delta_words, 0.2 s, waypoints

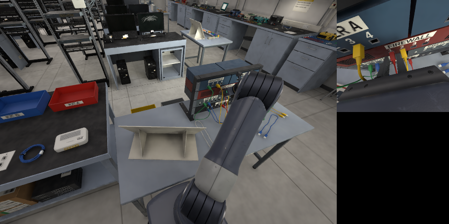R 364 521 700, -23 70 67, 94 -1 34, 21. Base. Head -20 45. Camera 753, 0 71 71, 100 0 0

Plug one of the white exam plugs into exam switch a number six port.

R right 5 up 10 near 10 tipaway 0 open 5 B500501500 E501500
